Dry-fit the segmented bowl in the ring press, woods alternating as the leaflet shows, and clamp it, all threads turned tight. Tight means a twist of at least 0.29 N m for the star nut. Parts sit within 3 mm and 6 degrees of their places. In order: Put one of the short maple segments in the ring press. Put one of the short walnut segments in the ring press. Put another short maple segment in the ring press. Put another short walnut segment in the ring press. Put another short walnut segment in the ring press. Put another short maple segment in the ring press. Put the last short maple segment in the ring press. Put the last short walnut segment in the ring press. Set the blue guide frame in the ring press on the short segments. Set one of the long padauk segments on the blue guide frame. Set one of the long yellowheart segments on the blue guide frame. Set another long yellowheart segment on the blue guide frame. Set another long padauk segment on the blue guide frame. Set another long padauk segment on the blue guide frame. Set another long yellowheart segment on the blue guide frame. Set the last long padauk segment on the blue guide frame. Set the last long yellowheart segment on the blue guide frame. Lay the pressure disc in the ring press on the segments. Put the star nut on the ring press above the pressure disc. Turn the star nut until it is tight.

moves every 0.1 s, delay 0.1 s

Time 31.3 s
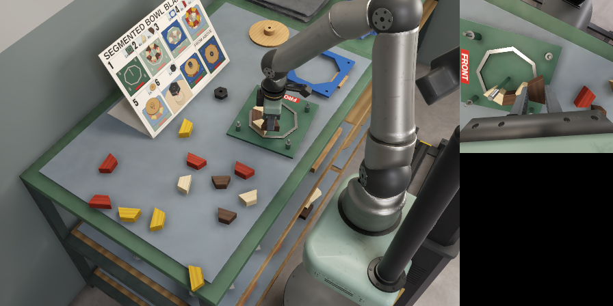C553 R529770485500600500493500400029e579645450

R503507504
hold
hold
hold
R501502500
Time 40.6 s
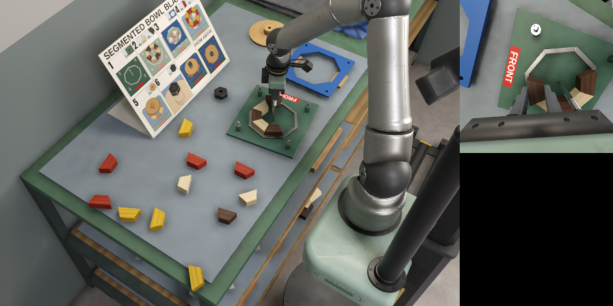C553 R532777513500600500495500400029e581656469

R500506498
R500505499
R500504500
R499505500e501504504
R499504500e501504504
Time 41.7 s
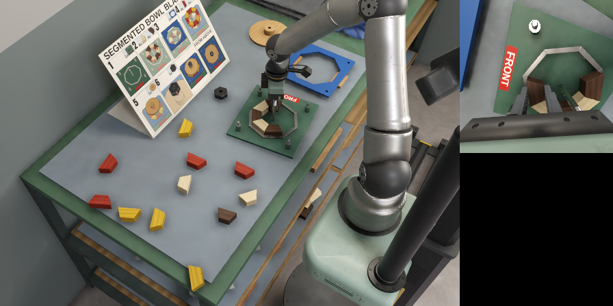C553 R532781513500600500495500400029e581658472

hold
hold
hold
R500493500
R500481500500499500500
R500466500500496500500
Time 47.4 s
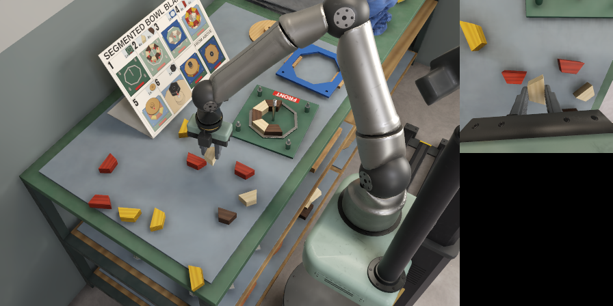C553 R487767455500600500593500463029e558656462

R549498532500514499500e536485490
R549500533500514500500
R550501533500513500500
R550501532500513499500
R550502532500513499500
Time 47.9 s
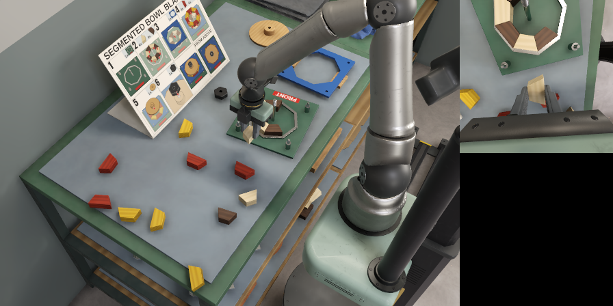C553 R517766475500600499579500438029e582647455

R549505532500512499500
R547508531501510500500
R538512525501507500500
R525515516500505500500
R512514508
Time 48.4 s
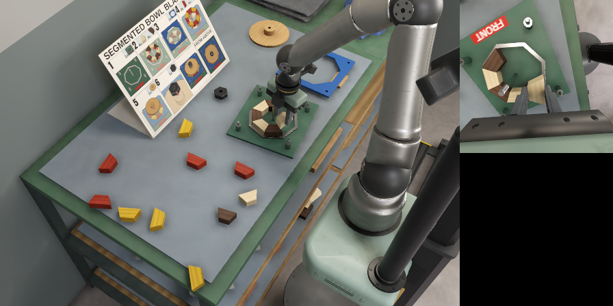C553 R539772489499600499567500426029e591647455

R504506503
R501501500
hold
hold
R500502501
R500505501501500499500
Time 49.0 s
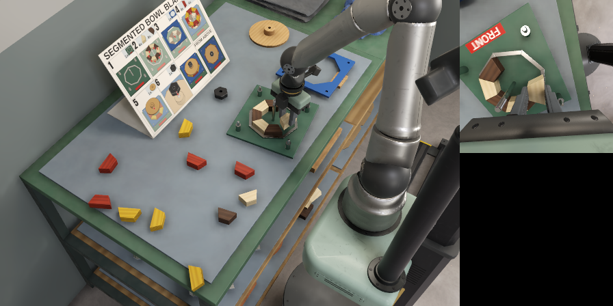C553 R540773490500600500567500426029e591648456

R500509501e499505509
R499511500500500500500e500506511
R499511501
R499509501
R499506501
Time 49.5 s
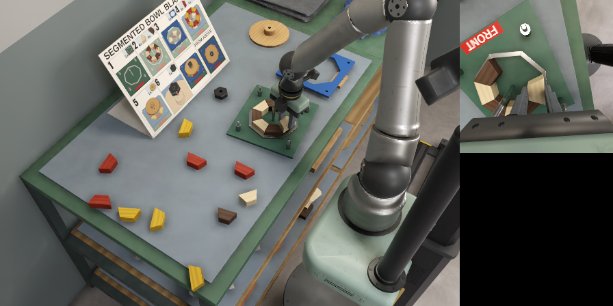C553 R540779490500600500567500426029e590651461

R499504501
R499504501
R500504500
R500504499
R500503499
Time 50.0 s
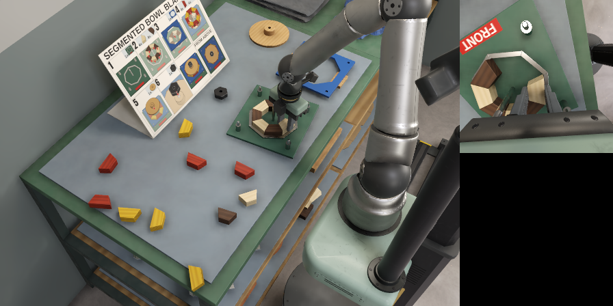C553 R539781491500600500567500426029e589652463

R500502500
hold
hold
R500500500500500500515
hold
hold
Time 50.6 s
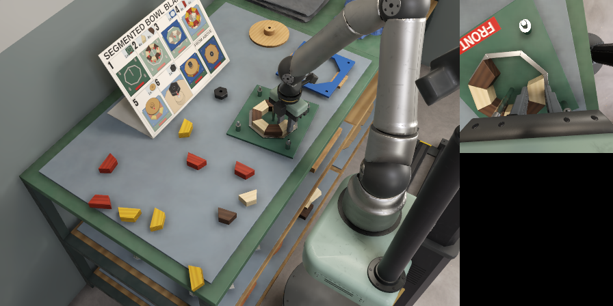C553 R539782491500600500567500426042e588652464

hold
R500493499
R499481498500501500500
R495471488500503500500
R486469471500505500500
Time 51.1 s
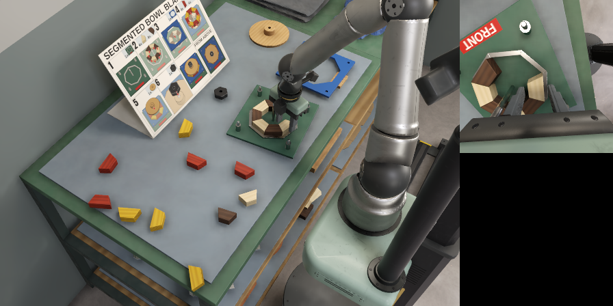C553 R539776490500600500566500425044e590648457

R479476456500507500500
R476488447500509500500
R474496444499510500500
R473500443499510500500
R473502443499510500500
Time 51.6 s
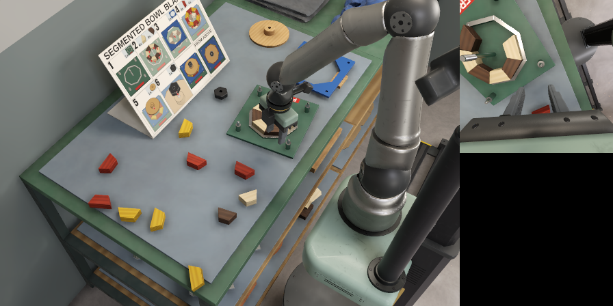C553 R529767467500600500555500417044e583642440

R473504442499510500500e484500493
R473508444500510501500e480503502
R475513446499509501500
R479517455499506500500
R486521471499504500500
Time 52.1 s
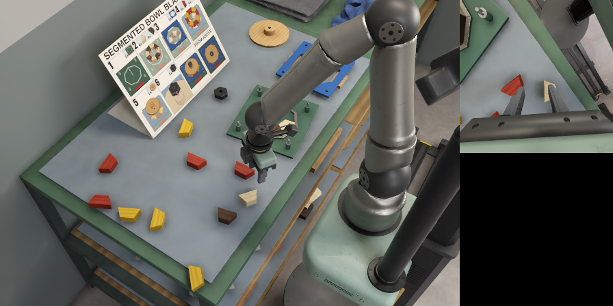C553 R515771436500600500539500408044e572642437

R493518486
R498509495
hold
hold
hold
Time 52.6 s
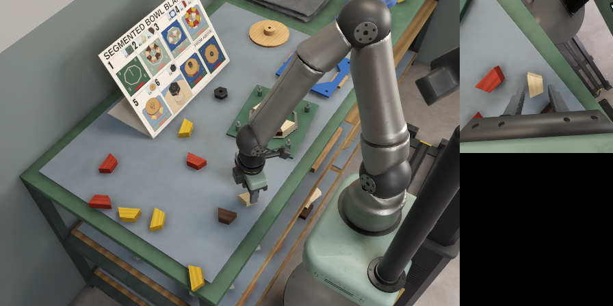C553 R511778428500600500535500407044e562645440

R500505500
R500511500
R500513501
R501512500
R501508500
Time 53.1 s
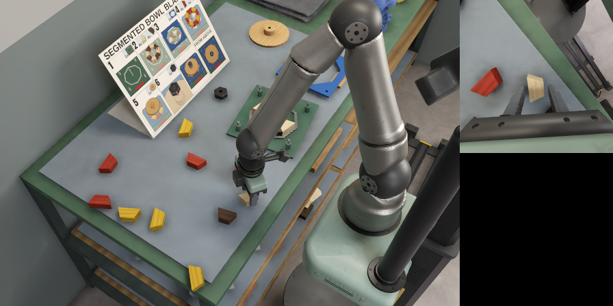C553 R511782428500600500536500407044e559647442

R499505500
hold
R500501500
hold
hold
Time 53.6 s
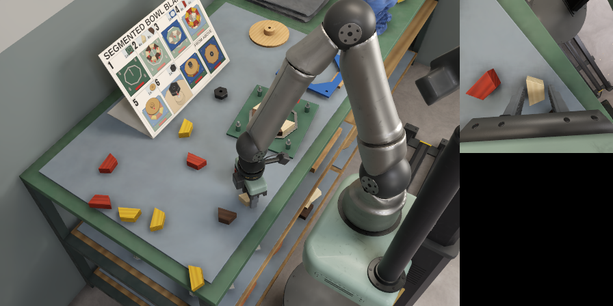C553 R511784428500600500536500407044e556648443

R500500500500501500474
hold
hold
hold
R500497500
R500486500500501500500
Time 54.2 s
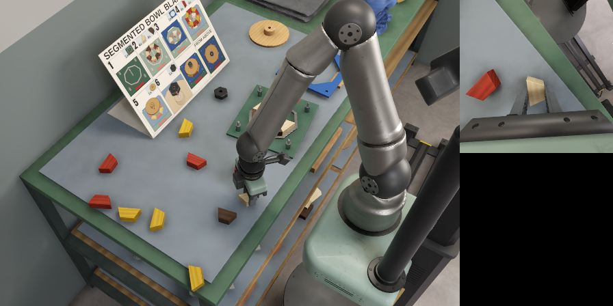C553 R511784428500600500535500406029e557648442

R500473502500503500500
R503458509500508500500
R506448517500513500500
R512450528500515500500
R515458540500517500500
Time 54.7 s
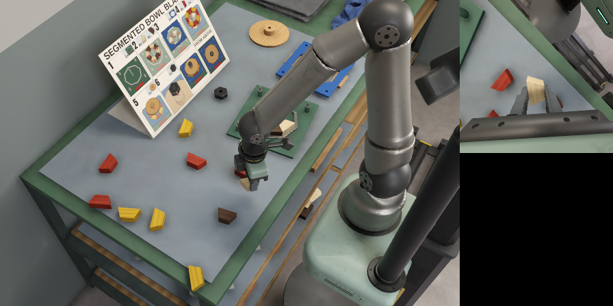C553 R512767432499600500524500403029e573640431

R518470550500519500500
R521479555500520499500
R523488558500521500500
R523494559500522500500
R523498560501522499500
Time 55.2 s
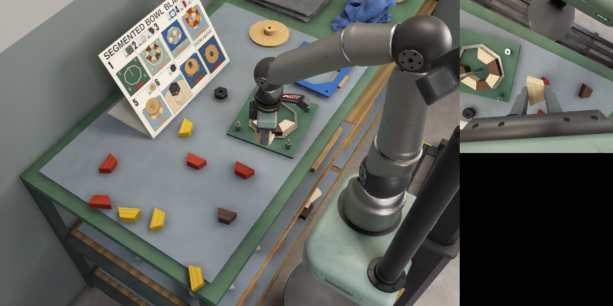C553 R522751458499600500488499401029e581638416

R523500560501522499500
R523500559501522500500
R523501559501521500500e509507540
R522506558500519500500e510510543
R521514554500518500500e508513543
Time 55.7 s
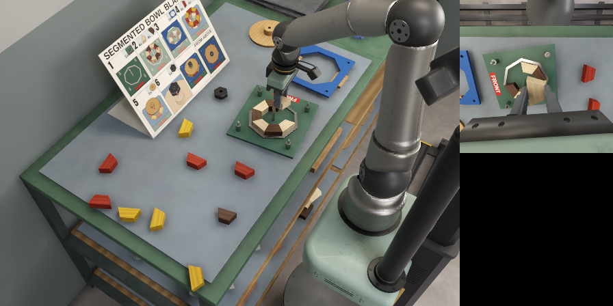C553 R534751491500600500449500414029e584640435

R514533538501517500500
R508549522501515500500
R503546509501510500500
R500534502501505500500
R499518499
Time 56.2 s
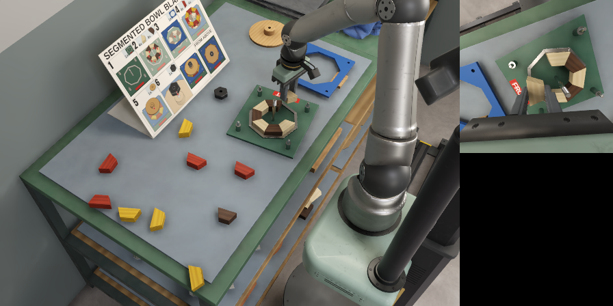C553 R541770509499600500426500433029e584650460

hold
hold
hold
R500503499
R500506499499500499500
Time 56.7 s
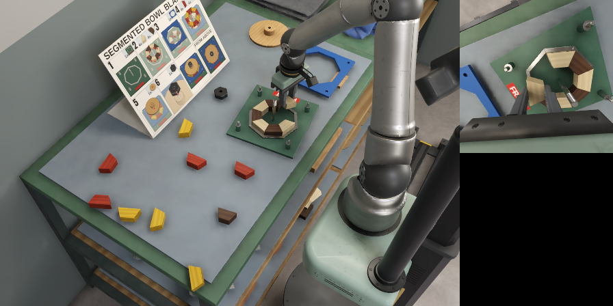C553 R541773509499600501426500433029e584650460

R500509500
R500511500
R499510499
R498509498
R499506499
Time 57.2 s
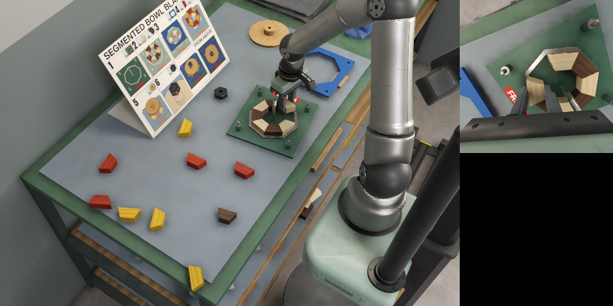C553 R541778508500600500426500433029e582653464

R499504500
R499504500
R500505500
R501504500
R500503501
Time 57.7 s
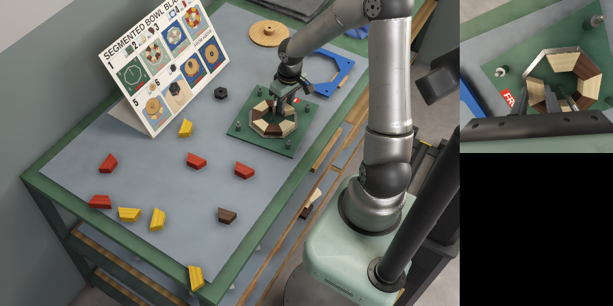C553 R540781508500600500426500433029e581653465

R500502501
hold
hold
R500500500500500500515
hold
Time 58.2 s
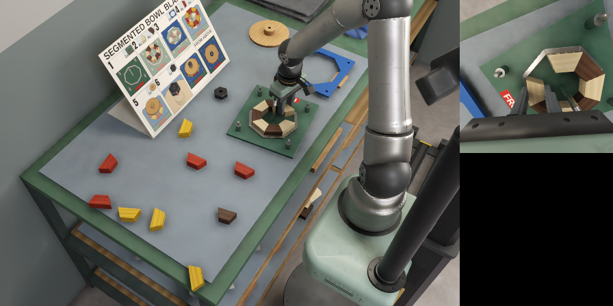C553 R541782508500600500426500433032e581654466

hold
hold
R500493500
R500480500
R500464499500498500500
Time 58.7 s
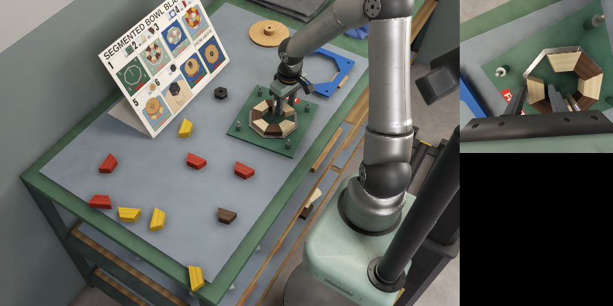C553 R540779508500600500426500433044e581653465

R499449497500497500500e512481468
R496442492500496500500
R493442486500495500500
R486455473499494500500
R478476457499493500500
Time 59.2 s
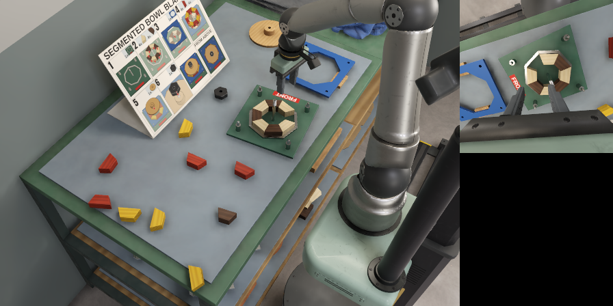C553 R537749501500600500432500427044e585642442

R473493447499493500500
R472499444500493500500
R472500444500493500500
R472500443499493500500
R472500443499493500500
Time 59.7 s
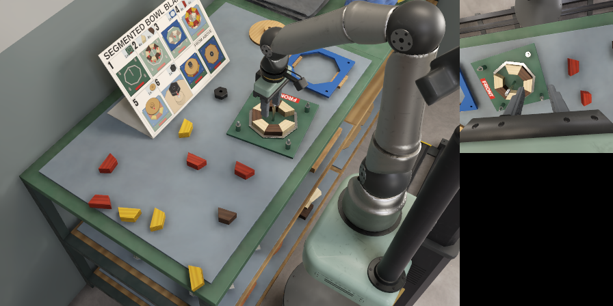C553 R524747474500600500441500419044e582639427

R472500444500493500500
R472501444500493500500
R472501444499493500500
R472505444499493500500
R472510445499493501500e488503521
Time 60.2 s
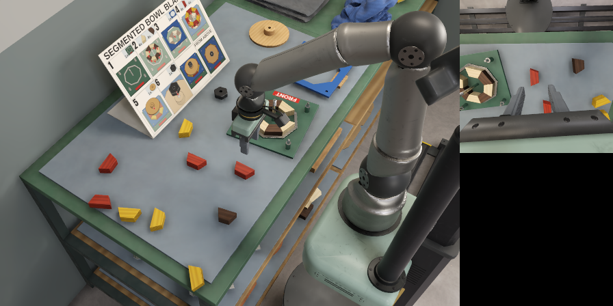C553 R509748443501600501452501412044e580638418

R473518448499494501500e479507534
R475527452499494501500
R478539458499494500500
R484548469500495500500
R490548481500496501500
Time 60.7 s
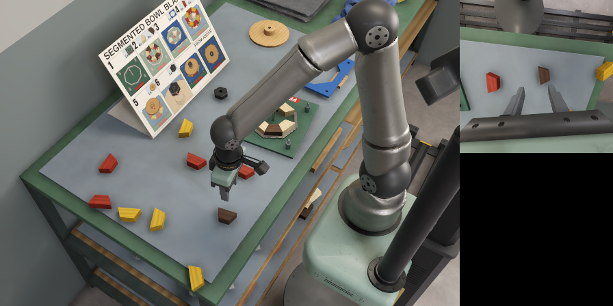C553 R496766416501600500464500407044e558646437

R496539491
R499525498500499501500
R500510500500499500500
hold
R500500501
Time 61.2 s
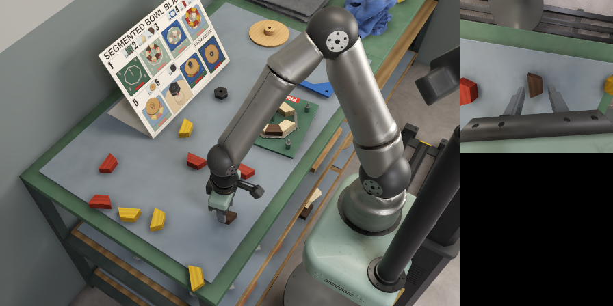C553 R495777413500600500466500406044e548651440

hold
R500503500
R500508500
R500512501
R501512501500501500500
R500510500
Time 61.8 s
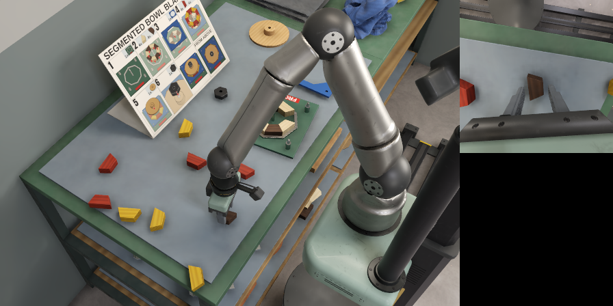C553 R494781413500600500466500406044e546652440

R500507500
hold
R500501500
hold
hold
hold
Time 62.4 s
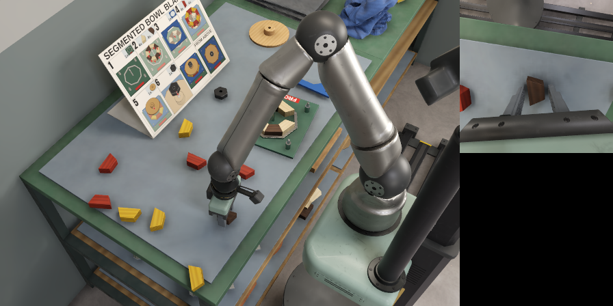C553 R495784413500600500466500406044e543654440

R500500500500500500474
hold
hold
hold
R500493500
R500482501500502500500
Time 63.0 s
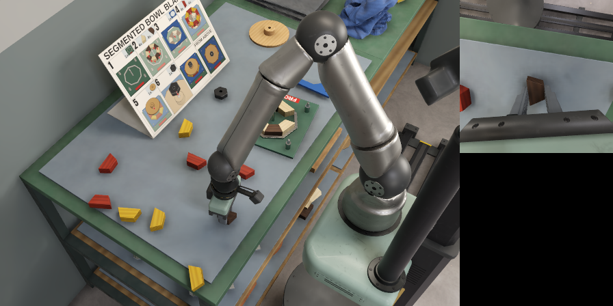C553 R495784413500600500466500406029e544653440

R503468505500505500500e528485499
R507456511500509500500e542480494
R513454521500513500500
R519459532500515500500
R524469541499517499500
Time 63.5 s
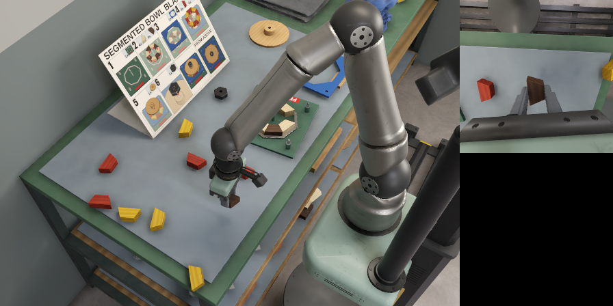C553 R498763420499600500451500413029e567642433

R527478546499519499500
R529487549500520499500
R530493550501520499500
R530497551501520500500
R531499551500521500500
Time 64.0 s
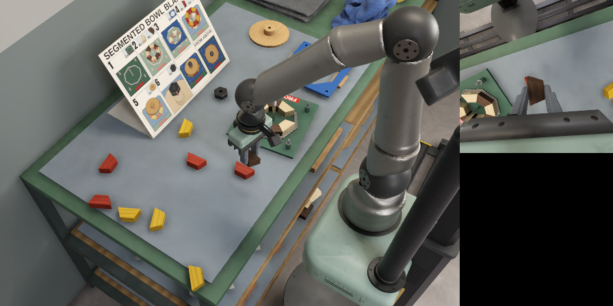C553 R512755444500600499426500433029e578639422

R531500550500521499500
R530500551501521499500
R530500551501520500500
R530500551501519500500
R530503551501519499500
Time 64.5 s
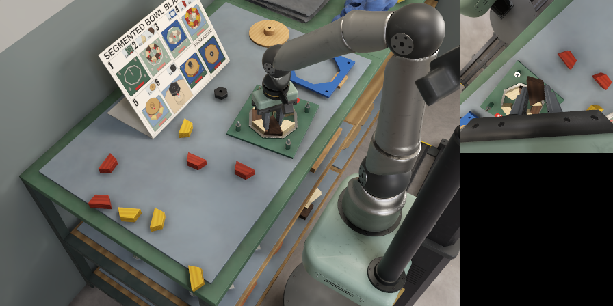C553 R528754472500600499406500467029e581639426

R529508550500518499500e507506533
R526519544500516500500e507509539
R520533534501514500500e504512543
R512538522501511500500
R505534510501507500500
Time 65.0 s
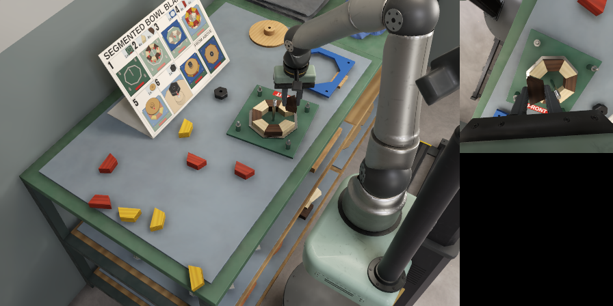C553 R543763496500600499400500499029e584643445

R501522502
R499509500
R500502500500500500500
hold
hold
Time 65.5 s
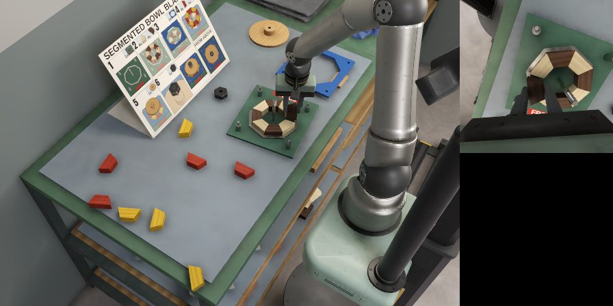C553 R544773499500600500400500505029e583646453

R500502500
R500505499500501499500
R500509499
R500511500500500500500
R499511500
R498509500
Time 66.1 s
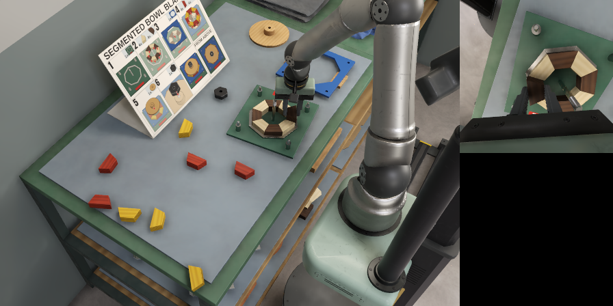C553 R544777499501600499400501506029e581648457

R498506500
R499504500
R499504500
R500505500
R500504500
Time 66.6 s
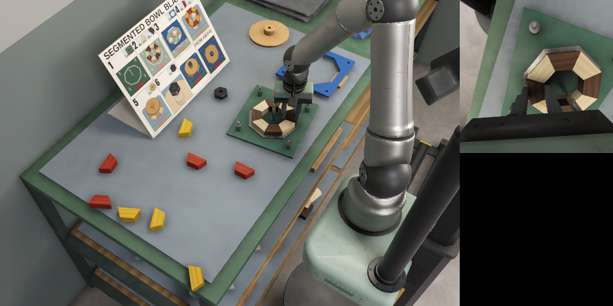C553 R544780499501600500400501506029e580650459

R500503500
hold
hold
hold
R500500500500500500515
hold
